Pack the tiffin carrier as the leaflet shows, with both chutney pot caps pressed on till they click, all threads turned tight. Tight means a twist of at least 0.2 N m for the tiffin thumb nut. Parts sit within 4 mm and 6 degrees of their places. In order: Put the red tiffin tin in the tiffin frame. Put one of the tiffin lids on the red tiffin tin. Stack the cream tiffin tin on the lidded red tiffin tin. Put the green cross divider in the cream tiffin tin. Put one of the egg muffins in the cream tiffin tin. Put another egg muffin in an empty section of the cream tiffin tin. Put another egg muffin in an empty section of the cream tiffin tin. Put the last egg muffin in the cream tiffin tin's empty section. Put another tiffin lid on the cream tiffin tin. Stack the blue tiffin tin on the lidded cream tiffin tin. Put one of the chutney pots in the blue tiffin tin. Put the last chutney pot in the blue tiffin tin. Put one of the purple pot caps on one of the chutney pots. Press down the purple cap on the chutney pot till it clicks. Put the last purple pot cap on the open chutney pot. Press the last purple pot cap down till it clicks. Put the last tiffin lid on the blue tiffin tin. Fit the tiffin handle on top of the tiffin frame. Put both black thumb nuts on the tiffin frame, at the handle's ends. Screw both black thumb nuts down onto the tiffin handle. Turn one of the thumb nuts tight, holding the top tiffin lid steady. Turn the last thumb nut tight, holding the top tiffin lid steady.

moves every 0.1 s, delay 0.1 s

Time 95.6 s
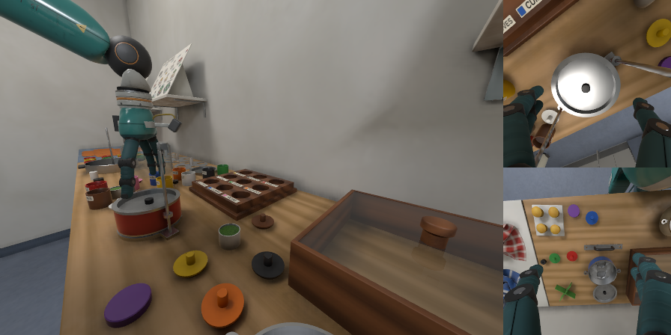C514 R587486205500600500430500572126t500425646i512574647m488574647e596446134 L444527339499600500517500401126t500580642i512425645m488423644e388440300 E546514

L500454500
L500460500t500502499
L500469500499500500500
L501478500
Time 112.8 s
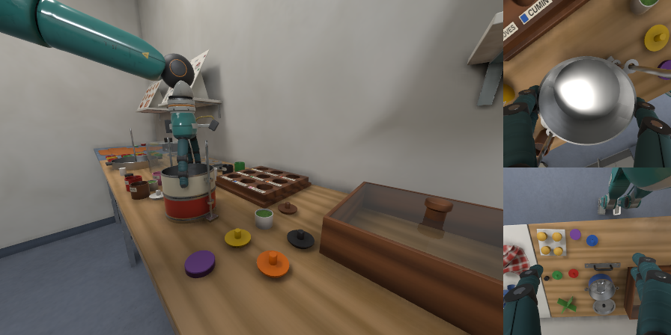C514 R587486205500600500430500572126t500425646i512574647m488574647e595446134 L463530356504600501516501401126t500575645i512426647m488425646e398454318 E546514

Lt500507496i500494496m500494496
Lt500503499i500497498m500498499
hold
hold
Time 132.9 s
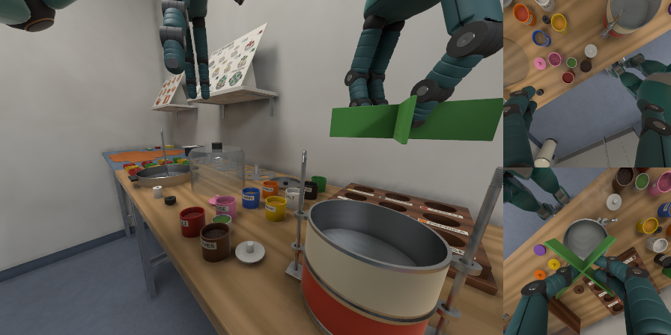C514 R538496296499600500483500598018t500481645i512516647m488517646e577453233 L482486313500600500516500401126t500582642i512419643m488419642e412453326 E546514

R494511501
R497519500500501501500
R499525500
R500530500
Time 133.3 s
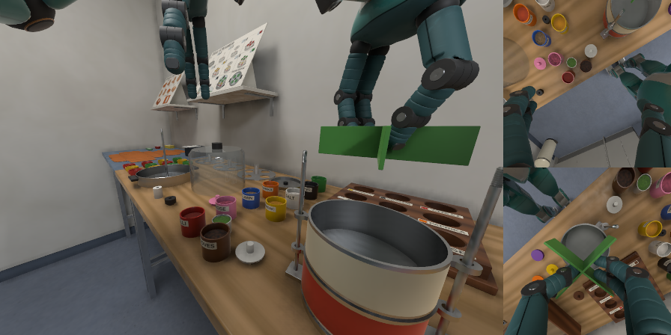C514 R535503296498600499484500599018t500481645i512516647m488517646e577456235 L482486313500600500516500401126t500582642i512419643m488419642e413453326 E546514

R500532500
R500529500
R500524500
R500518499
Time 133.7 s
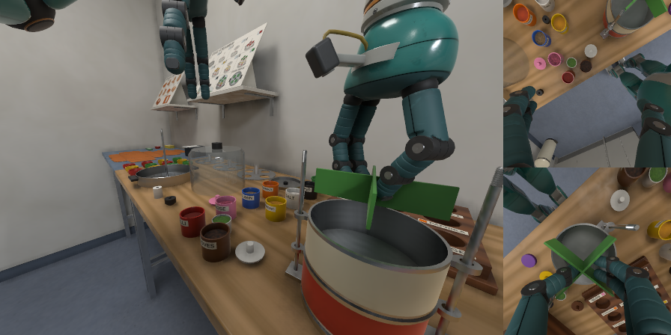C514 R535515296498600499484500599018t500481645i512516647m488517646e578464235 L482486313500600500516500401126t500582642i512419643m488419642e412453326 E546514

R500512500
R500508500
R500507500
R500509500
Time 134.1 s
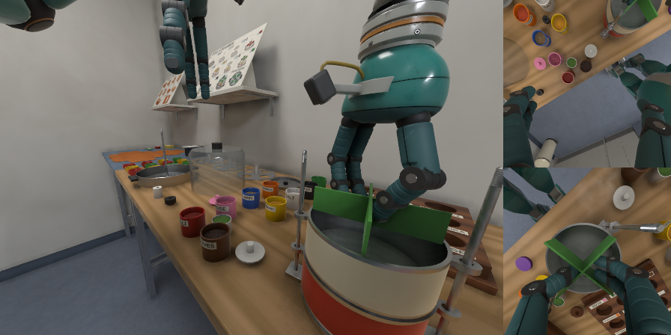C514 R535521296498600499484500599018t500481645i512516647m488517646e579467235 L482486313500600500516500401126t500582642i512419643m488419642e412453326 E546514

R500513500e500503500
R500517500
R500519500
R500519499
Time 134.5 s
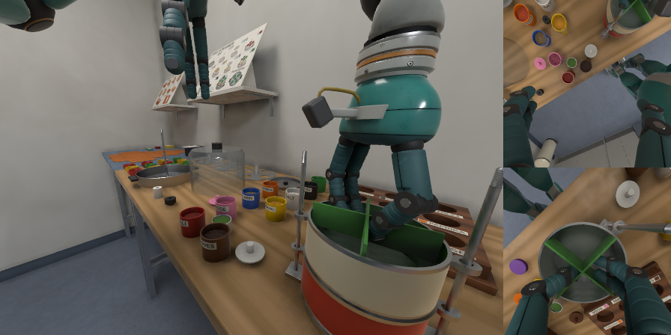C514 R536527296498600499484500599018t500481645i512516647m488517646e579469235 L482486313500600500516500401126t500582642i512419643m488419642e412453326 E546514

R500514500500499500500
R500509500
R500506500
hold
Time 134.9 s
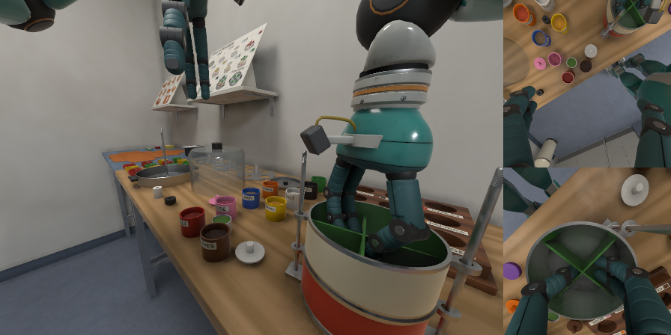C514 R536533296498600499483500599018t500481645i512516647m488517646e579473235 L482486313500600500516500401126t500582642i512419643m488419642e412453326 E546514

hold
R500501500t500505498m500497499
Rt500502500i500499500m500499500
Rt500499500i500501500m500501500
Rt500498500i500502500m500502500
Rt500496500i500504500m500504500
Rt500495500i500505500m500505500
Rt500493500i500508500m500507500
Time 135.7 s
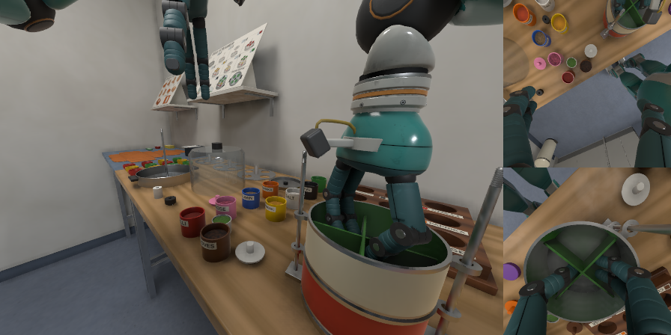C514 R536533296498600499483500599024t500478646i512519647m488520647e579474235 L482486313500600500516500401126t500582642i512419643m488419642e413453326 E546514

Rt500496500
hold
hold
R500499500
R500496500
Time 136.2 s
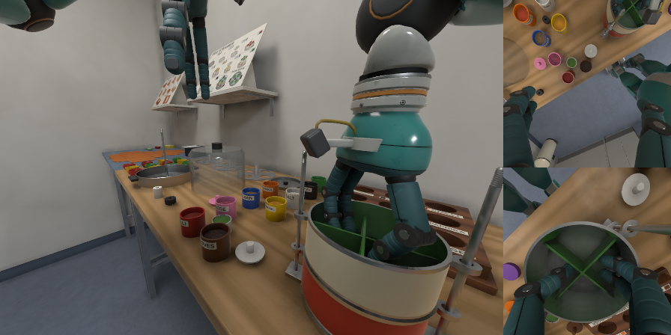C514 R535533296498600499483500599036t500473646i512526647m488526647e579474235 L482486313500600500516500401126t500582642i512419643m488419642e412453326 E546514

R500491500
R500485500
R500479500
R500471500
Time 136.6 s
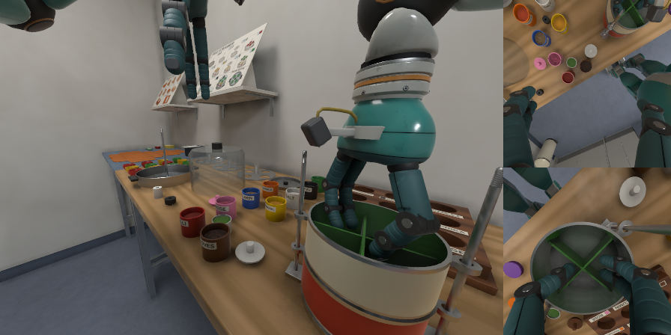C514 R535529296498600499483500599036t500473646i512526647m488526647e579472235 L482486313500600500516500401126t500582642i512419643m488419642e412453326 E546514

R500464501
R500459500500501499500
R501459500
R500464500500500499500e495476500
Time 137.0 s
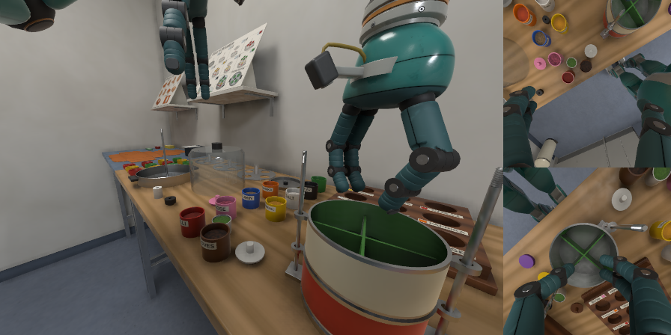C514 R535514296498600500484500599036t500473646i512526647m488526647e578464235 L482486313500600500516500401126t500582642i512419643m488419642e412453326 E546514

R500471500500500499500
R500479500500500499500
R500487501
R500494500
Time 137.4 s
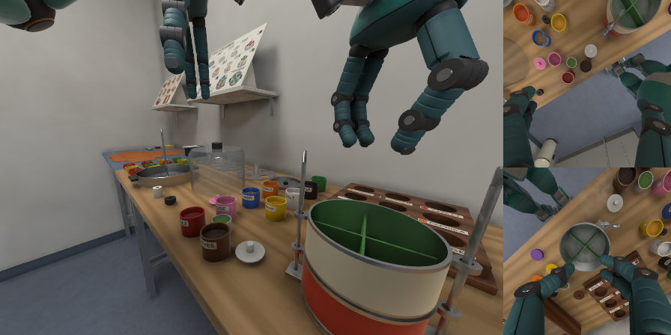C514 R535501296500600500484500599036t500473646i512526647m488526647e577455235 L482486313500600500516500401126t500582642i512419643m488419642e413453326 E546514

hold
hold
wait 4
B501498500
B505491500
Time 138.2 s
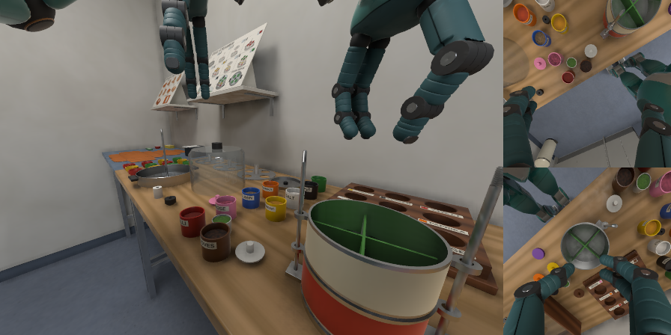C514 R535499296500600500484500599036t500473646i512526647m488526647e576455235 L482486313500600500516500401126t500582642i512419643m488419642e412453326 E546514

B509483500
B512476500
B515472500
B515472500
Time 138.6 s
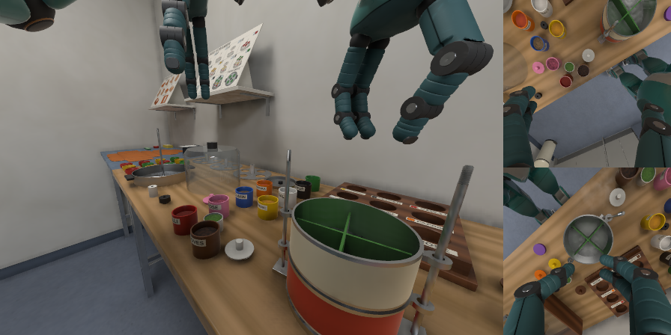C514 R535499296500600500484500599036t500473646i512526647m488526647e576455235 L482486313500600500516500401126t500582642i512419643m488419642e413452326 E546514

B514475499
B510480499
B506488500
hold
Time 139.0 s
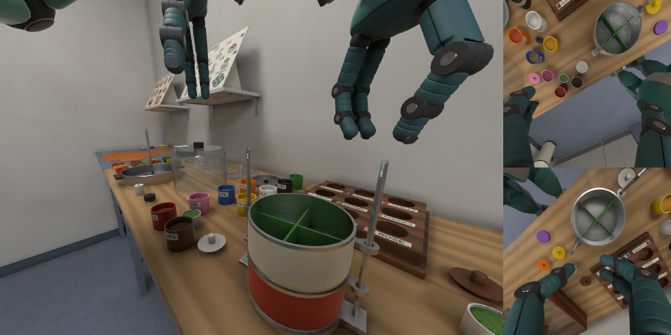C514 R535499296500600500484500599036t500473646i512526647m488526647e576455235 L482486313500600500516500401126t500582642i512419643m488419642e412452326 E546514

R497500501
hold
hold
hold
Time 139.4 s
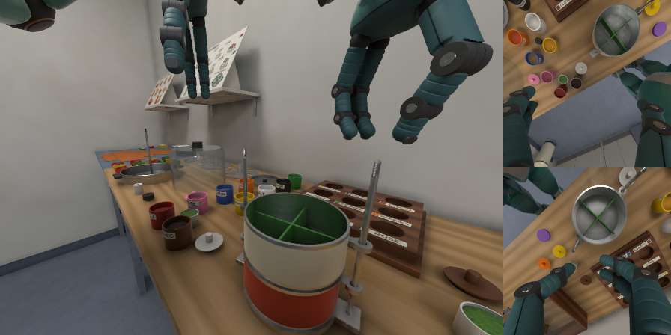C514 R535499296500600500484500599036t500473646i512526647m488526647e577455235 L482486313500600500516500401126t500582642i512419643m488419642e413453326 E546514

hold
hold
hold
R504501495t500495500i500505500m500505500
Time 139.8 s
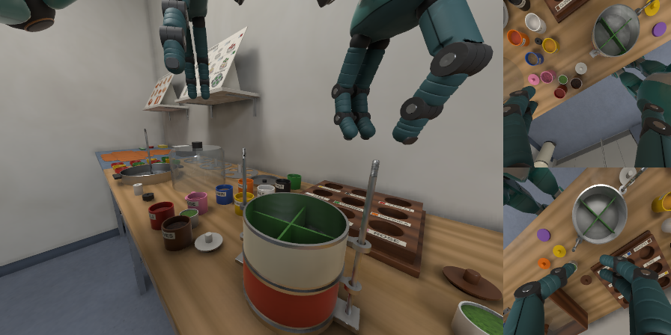C514 R535500296500600500484500599036t500473646i512526647m488526647e576455235 L482486313500600500516500401126t500582642i512419643m488419642e412453326 E546514

R510503488
R517504480500501500500
R522505474
R527507467499501500500
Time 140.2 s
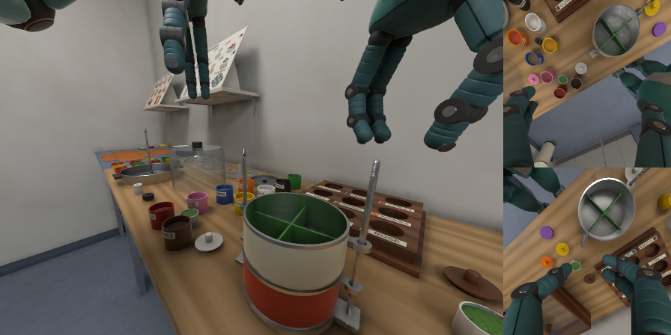C514 R540501291500600500484500599045t500469646i512531647m488530647e582456231 L482486313500600500516500401126t500582642i512419643m488419642e412452326 E546514

R531508462
R534509459499501501500
R534509459499502501500e529505456
R534509459
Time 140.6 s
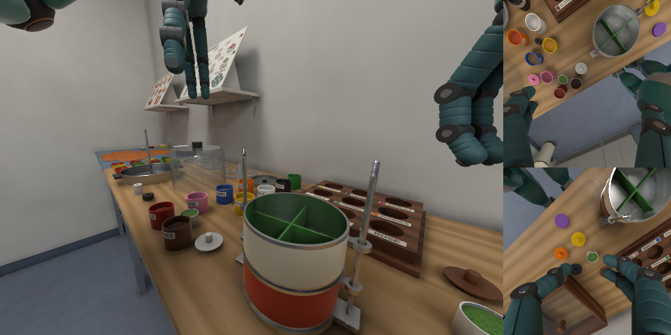C514 R553504275500600500486500599046t500468646i512531647m488531647e596459215 L482486313500600500516500401126t500582642i512419643m488419642e412452326 E546514

R533508459498501500500
R533509459498501500500
R534509459499501500500
R534509459499502500500
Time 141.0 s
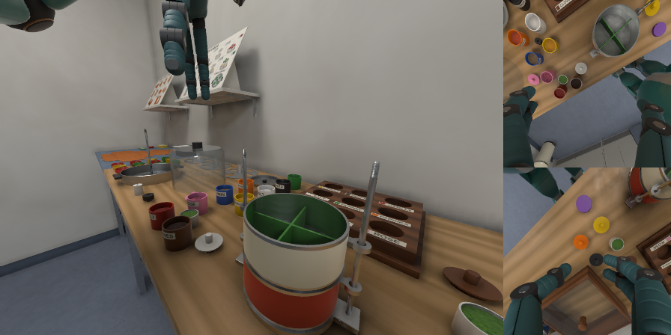C514 R568508257500600499488501599046t500468646i512531647m488531647e606462195 L482487313500600500516500401126t500582642i512419643m488419642e412453326 E546514

R534508459
R533508460499501500500
R533509460499501500500
R533509459499502500500
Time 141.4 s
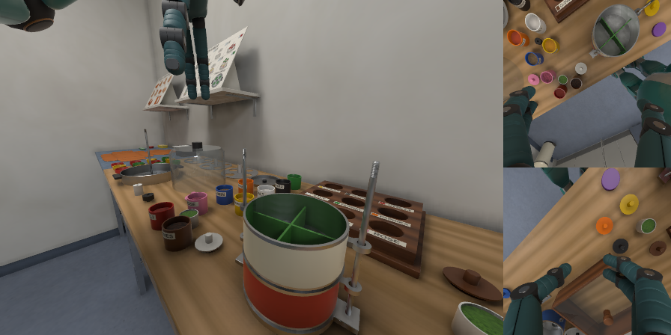C514 R583512239500600498490502599046t500468646i512531647m488531647e609464171 L482486313500600500516500401126t500582642i512419643m488419642e412453326 E546514

R534508459e491493450
R534508459499501500500e488491452
R533509459499501500500e485491455
R533509460499501500500
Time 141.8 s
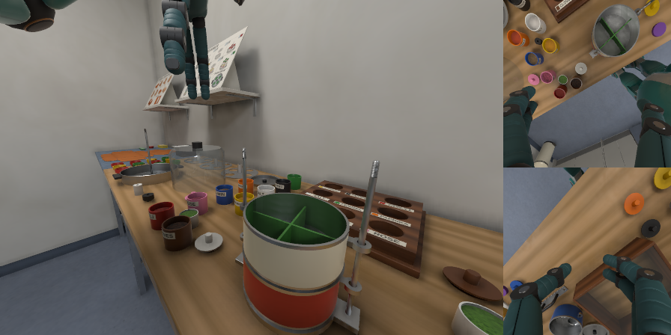C514 R598516221499600497492503600046t500468646i512531647m488531647e606462148 L482486313500600500516500401126t500582642i512419643m488419642e412453326 E546514

R534508460499502499500
R534509459
R533509459
R533509459500501500500
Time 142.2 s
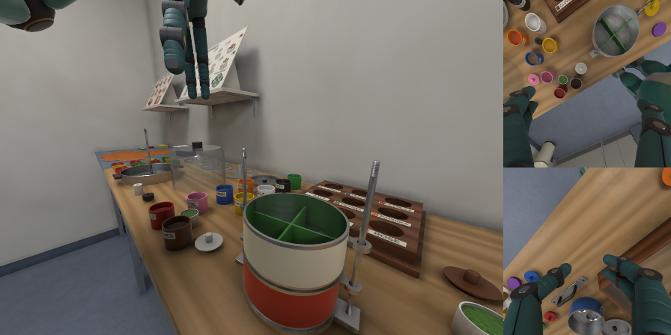C514 R612520203500600496494504600046t500468646i512531647m488531647e598458132 L482486313500600500516500401126t500582642i512419643m488419642e412453326 E546514

R534509459499502500500
R534509460
R534509460499501499500
R533509459500502499500
